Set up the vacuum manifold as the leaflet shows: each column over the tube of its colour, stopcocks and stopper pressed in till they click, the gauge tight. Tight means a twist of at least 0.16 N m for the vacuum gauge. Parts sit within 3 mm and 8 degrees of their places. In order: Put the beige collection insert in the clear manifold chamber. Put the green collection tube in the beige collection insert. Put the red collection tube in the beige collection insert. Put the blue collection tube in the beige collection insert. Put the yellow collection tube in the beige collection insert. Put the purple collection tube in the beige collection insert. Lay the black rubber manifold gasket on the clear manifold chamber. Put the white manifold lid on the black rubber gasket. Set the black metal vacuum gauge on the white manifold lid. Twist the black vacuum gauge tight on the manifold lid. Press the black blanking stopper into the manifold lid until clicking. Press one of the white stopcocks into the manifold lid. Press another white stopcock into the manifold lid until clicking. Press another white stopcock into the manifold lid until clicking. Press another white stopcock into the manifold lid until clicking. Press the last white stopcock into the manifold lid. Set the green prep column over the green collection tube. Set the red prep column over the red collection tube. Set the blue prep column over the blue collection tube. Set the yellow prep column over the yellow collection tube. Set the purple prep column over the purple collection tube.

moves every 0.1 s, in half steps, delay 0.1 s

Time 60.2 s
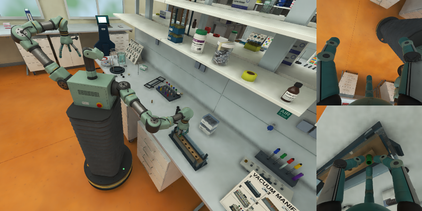C540 R568728434500600500557500582025t500479646i518510647m482510646e506669401 L321632552500600500600500491142t500582647i571459647m429459647e285583493

R497428512500498500500
R493414532500494500500i501500500
R490414557500490500500
R487426585502484501500
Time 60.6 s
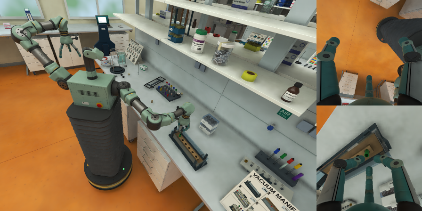C540 R568715439500600500555500584026t500479647i518510647m482510646e508660402 L321632552500600500600500491142t500582647i571459647m429459647e285583493

R485442608502480501500e542478538
R483460625500478500500
R482474638500476500500
R481486644500474500500
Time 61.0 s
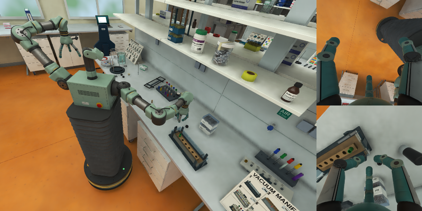C540 R565707460500600500543500590026t500479647i519510647m482510646e517657410 L321632552500600500600500491142t500582647i571459647m429459647e286583493

R481492649502474501500
R479496652502472501500e565506596
R479496652500472500500e564504607
R479496652500472500500e559502616
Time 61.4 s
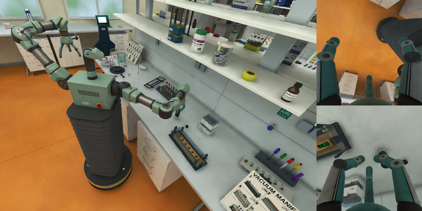C540 R562706487500600500528500596026t500479647i519510647m482510646e529657426 L321632552500600500600500491142t500582647i571459647m429459647e286583493

R479496652500474500500e552500621
R477496651502474501500
R479496652503474499500
R479496652503472499500
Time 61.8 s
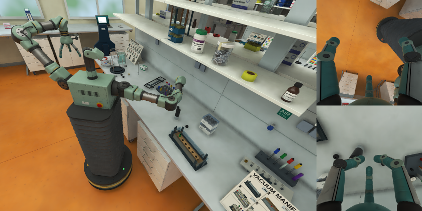C540 R559706514499600500512500599026t500479647i519510647m482510646e537656448 L321632552500600500600500491142t500582647i571459647m429459647e285583492

R479498652501472498500
R477498651500472500500
R480498650501472498500
R479500648503474499500
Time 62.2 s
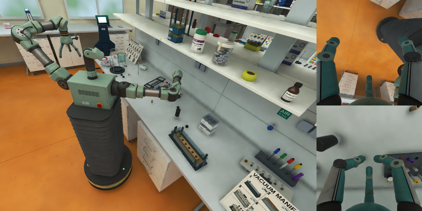C540 R556706542499600499495501600026t500479647i519510647m482510646e540654474 L321632552500600500600500491142t500582647i571459647m429459647e285583492

R479504643503474499500
R481514635502476501500
R483524627501476498500e463500635 Le502500505
R484540610501480498500
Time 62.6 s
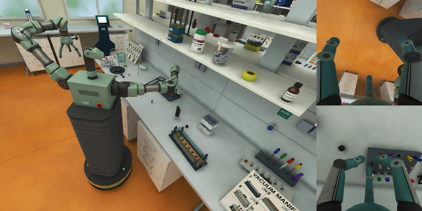C540 R553709567499600499479500598026t500479647i519510647m482510646e535654499 L321632552500600500600500491142t500582647i571459647m429459647e285583492

R486556589501484498500
R490564562501488498500
R495558533
R497538512
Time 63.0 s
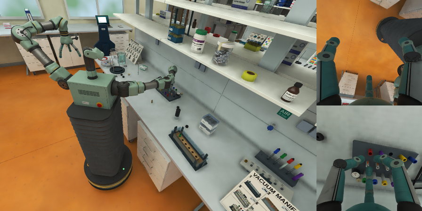C540 R551720580500600499471501596026t500479647i519510647m482510646e529658513 L321632553500600500600500491142t500582647i571459647m429459647e285583492

R498518499
hold
hold
hold
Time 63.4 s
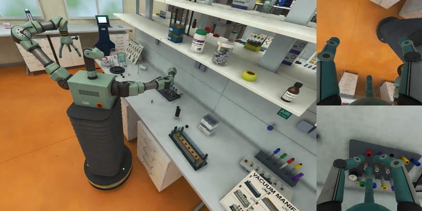C540 R551722580500600500471500596026t500479647i519510647m482510646e529659513 L321632552500600500600500491142t500582647i571459647m429459647e285583492

hold
hold
R498514499
R499530497502500501500
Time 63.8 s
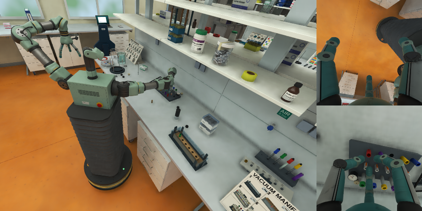C540 R551723580500600500471500596026t500479647i519510647m482510646e529660513 L321632552500600500600500491142t500582647i571459647m429459647e285583492

R497538496
R497534496t500501500i499500500
R498532499t500504499i495497498m505497498
R496534498t500501500i499500500m500501500
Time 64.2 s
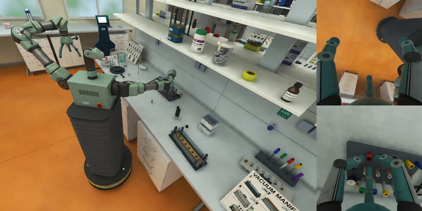C540 R551730580499600500471500596023t500480646i517510646m483510646e529663513 L321632552500600500600500491142t500582647i571459647m429459647e285583492

R496528498m500500501
R497518496
R499506497
hold
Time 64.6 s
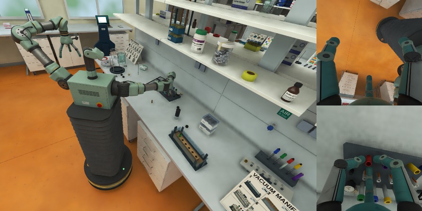C540 R551734580500600500471500596024t500480646i517510646m483510647e528665514 L321632552500600500600500491142t500582647i571459647m429459647e285583492

hold
Rt500504500i497498500m504497500
Rt500505500i496498500m505497500
Rt500505500i496497500m505497500
Rt500504500i496497500m504498499
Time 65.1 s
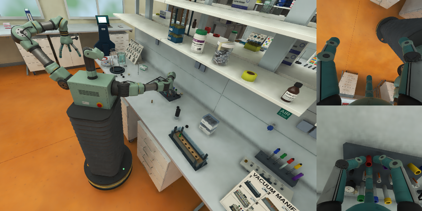C540 R551735580500600500471500596016t500484646i515509647m486508647e528665514 L321632552500600500600500491142t500582647i571459647m429459647e285583492

Rt500503499i496498498m505497498
Rt500506497i492496496m509495495
Rt500509495i488493493m513492492
Rm512493493
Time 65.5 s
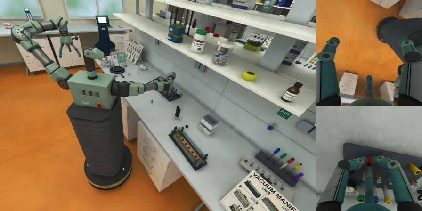C540 R551735580500600500471500596011t500487646i512507646m489507646e528665514 L321632552500600500600500491142t500582647i571459647m429459647e285583492

hold
Ri490494494
hold
hold
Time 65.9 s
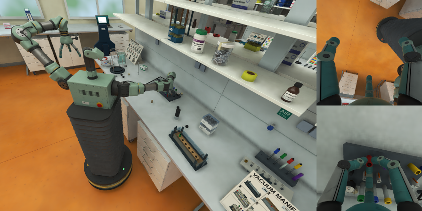C540 R551735580500600500471500596010t500487646i512507646m489506646e528665514 L321632552500600500600500491142t500582647i571459647m429459647e285583492

hold
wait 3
R497480496
R497462496
R495436496
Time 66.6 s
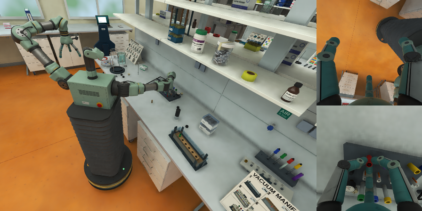C540 R551732580500600500471500596010t500487646i512507646m489506646e529664513 L321632552500600500600500491142t500582647i571459647m429459647e285583492

R496418489500502500500
R495416460500506500500
R497428425500512500500
R496448389500518500500m510492494
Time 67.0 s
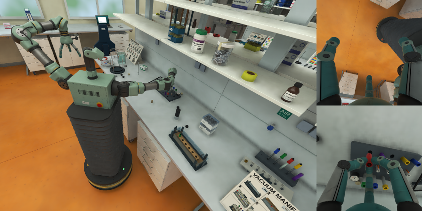C540 R551719575500600501474499597010t500487646i512507646m489506646e533658506 L321632553500600500600500491142t500582647i571459647m429459647e285583492

R496464367500520500500
R497476352500524500500
R497482343497524501500
R498486339497526501500
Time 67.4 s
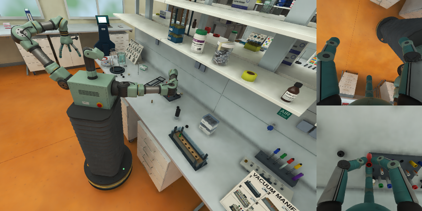C540 R551714550500600501488499599010t500486646i511507645m488506646e539656480 L321632552500600500600500491142t500582647i571459647m429459647e285583492

R501488338499526502500
R504488337499526502500e490490346
R508488337499526502500e479494352
R510488338499528502500
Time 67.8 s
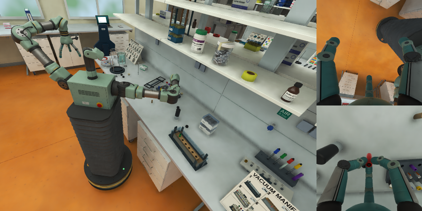C540 R552713522500600501503499600010t500486646i511507645m488506646e538654452 L321632552500600500600500491142t500582647i571459647m429459647e285583492

R513488340499528502500
R518488340500526500500
R522488341498526499500e443492379
R526486341498526499500e437496387
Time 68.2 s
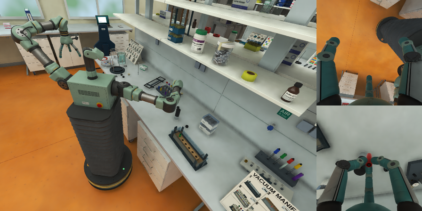C540 R555711494500600501520499598010t500486646i511506645m488506646e529652428 L321632552500600500600500491142t500582647i571459647m429459647e285583493

R528486342497526501500
R532488342499526502500t500509495i491494495
R537488342500526500500
R540488344500526500500
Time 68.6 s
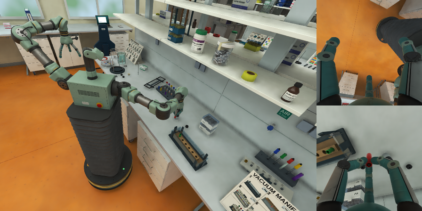C540 R561709466500600500535500594010t500487646i512506645m488506646e518650411 L321632552500600500600500491142t500582647i571459647m429459647e285583493

R542488345498526499500e445486444
R542490349498526499500e458490459
R541492357498524499500e466492470
R537498373498522499500e477496480
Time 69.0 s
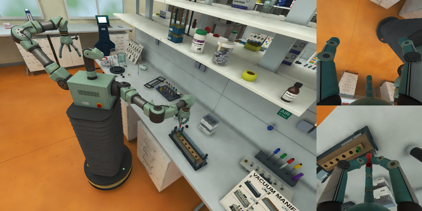C540 R569708440500600500550500587010t500487646i512506645m488506646e509648403 L321632552500600500600500491142t500582647i571459647m429459647e286583493

R531506395498518499500
R521524430498512499500
R509544462
R502552487
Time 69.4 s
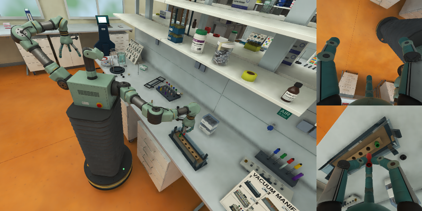C540 R573712425499600500557500582010t500487646i512506645m488506646e508650401 L321632552500600500600500491142t500582647i571459647m429459647e285583493

R499546497
R497528501501500498500
hold
hold
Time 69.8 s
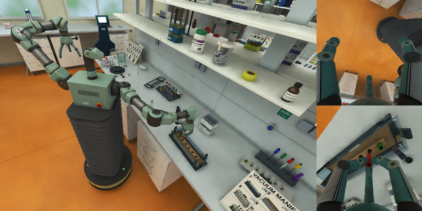C540 R574719425500600500557500582010t500487646i512506645m488506646e508654401 L321632552500600500600500491142t500582647i571459647m429459647e285583493

hold
R498504499497500496500i492493495m511494494
R497514501
R497528501497500496500
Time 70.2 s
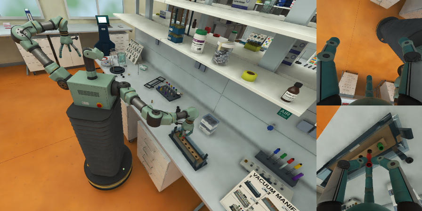C540 R573720425501600499557500582010t500487646i512506645m489506646e507655400 L321632552500600500600500491142t500582647i571459647m429459647e285583493

R497536501
R498536499
R498530499
R498520499
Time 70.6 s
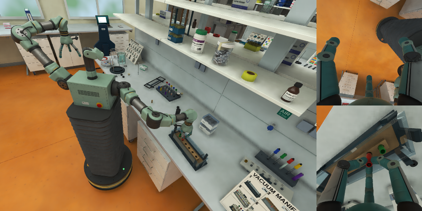C540 R573726425502600499557500582010t500487646i512506646m489506646e507659401 L321632552500600500600500491142t500582647i571459647m429459647e285583493

R498512499
hold
R496500498i491495495m510492494
hold
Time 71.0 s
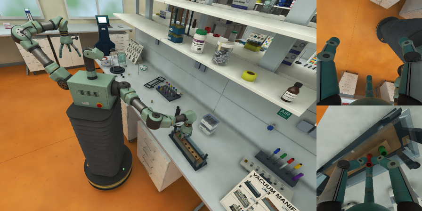C540 R574728425502600499557500582010t500487646i512506645m489506646e507660401 L321632552500600500600500491142t500582647i571459647m429459647e285583493

hold
hold
Rt500507497i494496497m508494496
Rt500502499i498498499m503498499
Rt500499500i501500500m499500500
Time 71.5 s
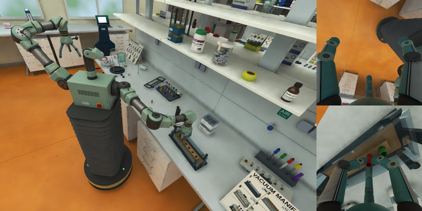C540 R573728425502600499557500582011t500486646i512506646m488506647e507660401 L321632552500600500600500491142t500582647i571459647m429459647e285583493

Rt500498500i502501500m498501500
Rt500497500i503502500m497502500
Rt500496500i504502500m496502500
Rt500496500i504503500m495503500
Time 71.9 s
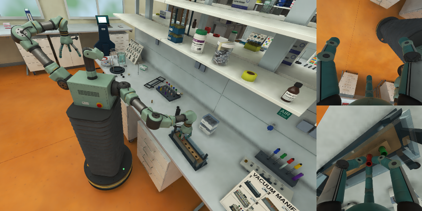C540 R573728425502600499557500582018t500482646i515508646m485508647e507660401 L321632552500600500600500491142t500582647i571459647m429459647e285583493

Rt500497500
Ri502502501m498502500
hold
R498496499
R498482499t500499500
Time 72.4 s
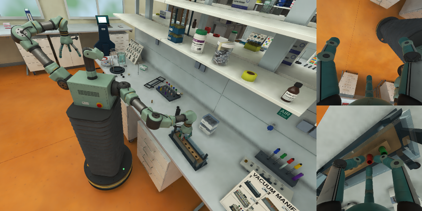C540 R573728425502600498557500582026t500479646i518511647m482510647e507660401 L321632552500600500600500491142t500582647i571459647m429459647e285583493

R499466502e500488500
R494442517
R489428537500498500500
R481430566500494500500
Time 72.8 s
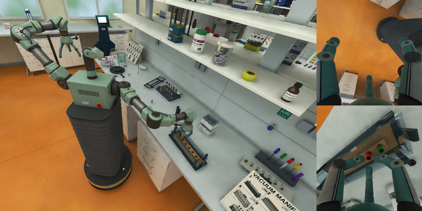C540 R573720427502600498557500582026t500479646i519511647m482510647e507656400 L321632552500600500600500491142t500582647i571459647m429459647e285582493

R475444592501490498500
R469460614503488499500
R465474627503486499500e529498527
R462484637504486500500e538508536
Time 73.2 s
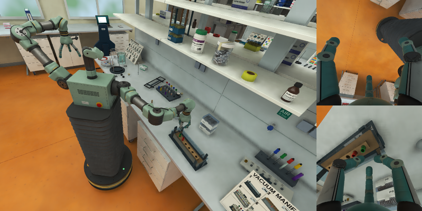C540 R568712446503600499551499586026t500479646i519511647m482510647e511652404 L321632552500600500600500491142t500582647i571459647m429459647e285582493

R461492644504484500500e546514547
R462494646504484500500e555512560
R461496648503484499500e560514569
R461496648503484499500e560514578
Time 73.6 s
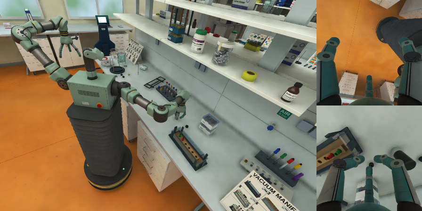C540 R562712472503600501543497590026t500479646i519511647m482510647e520654413 L321632552500600500600500491142t500582647i571459647m429459647e286583493

R460496647503484499500e560512587
R460498647503484499500e556510594
R460498647504484497500e556508605
R460496647504484497500e551508614
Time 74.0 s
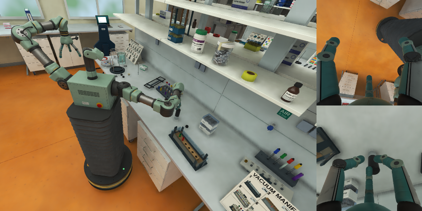C540 R555712498504600503534496594026t500479646i519511647m482510647e531656430 L321632553500600500600500491142t500582647i571459647m429459647e286583493

R460496647505484498500
R460496647504486500500
R460496647504486500500
R460498647503484499500
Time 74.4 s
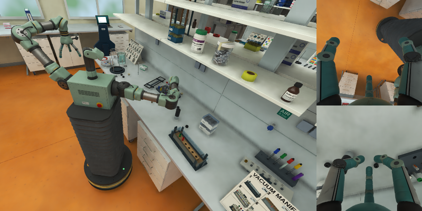C540 R549712525504600505525494597026t500479646i519511647m482510647e538656452 L321632552500600500600500491142t500582647i571459647m429459647e285583493

R460498647504484497500
R460496647504484497500
R460496645504484497500
R460496645504484497500
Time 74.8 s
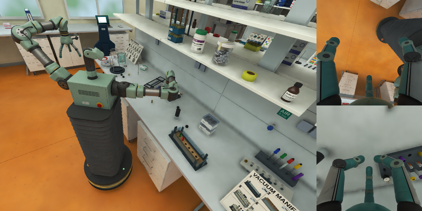C540 R542712551504600507515493599026t500479646i519511647m482510647e540655477 L321632553500600500600500491142t500582647i571459647m429459647e285583492

R460496647504484495500e475494643
R460496647504484495500e466492643 Le497496505
R460496647504484495500e452492644
R459498643504486497500
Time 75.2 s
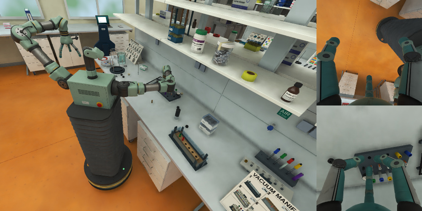C540 R535712578505599509505491599026t500479646i519511647m482510647e534654502 L321632552500600500600500491142t500582647i571459647m429459647e285583492

R461500639504486497500
R462504633504486497500
R466512626504486497500
R469526614504488497500
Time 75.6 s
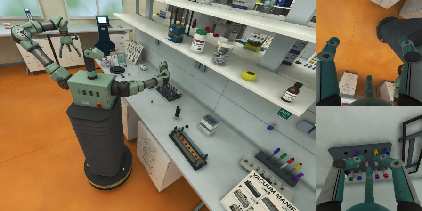C540 R529713602506599510497490599026t500479646i519511647m482510647e522654525 L321632553500600500600500491142t500582647i571459647m429459647e285583492

R472536598504490497500
R481540566
R490538535502496496500
R497524512
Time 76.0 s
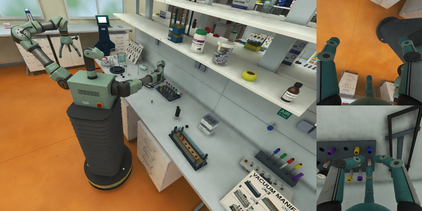C540 R525720617506599511492489599026t500479646i519511647m482510647e508658540 L321632553500600500600500491142t500582647i571459647m429459647e285583492

hold
hold
hold
hold
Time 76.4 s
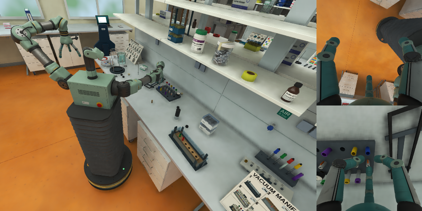C540 R525722617507599512491489599026t500479646i519511647m482510647e507659541 L321632552500600500600500491142t500582647i571459647m429459647e285583492

R500514496502500501500
R500532496
R501542494
R498542495
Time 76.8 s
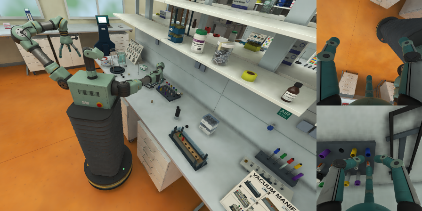C540 R525726617506599512492488599026t500479646i519511647m482510647e507662541 L321632552500600500600500491142t500582647i571459647m429459647e285583492

R498540495t500503499i495497498m505497498
R497538496t500501501i499499500m501500500
R497528496t500502499i496498498m504498498
R497518496t500500501i501501501m499501501
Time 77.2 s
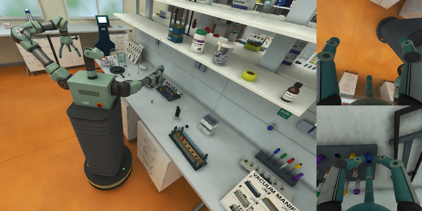C540 R525733617506599512492488599022t500480646i516509646m484509646e505666541 L321632552500600500600500491142t500582647i571459647m429459647e285583492

hold
R498502495m498501501
hold
Rt500505500i496498500m503498500
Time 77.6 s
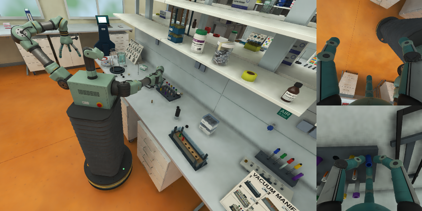C540 R525735617506599512492488599023t500480647i517510647m483510646e505667541 L321632552500600500600500491142t500582647i571459647m429459647e285583492

Rt500506500i496497500m504498500
Rt500506500i495497500m504498500
Rt500501500i499499500m501499500
Rt500504498i494497497m505497498
